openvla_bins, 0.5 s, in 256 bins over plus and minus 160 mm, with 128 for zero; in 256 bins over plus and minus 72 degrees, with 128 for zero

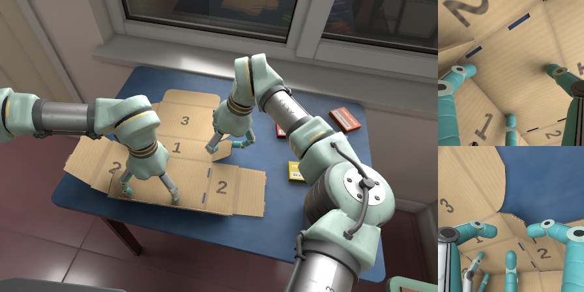R 7 -8 708, -25 53 81, 35 83 -43, 47, tips 0 -31 133, 29 17 132, -26 15 132. L -160 92 673, -3 59 81, 15 -80 59, 119, tips 0 68 146, 59 -34 146, -58 -34 146. Base. Camera 620, 2 -58 -81

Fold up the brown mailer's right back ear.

144 131 127 128 128 128 73 128 128 128 132 130 130 128 128 128 128 128 128 128 128 128 210 128 128 128 128 128 128 128 128 128 128 128 128
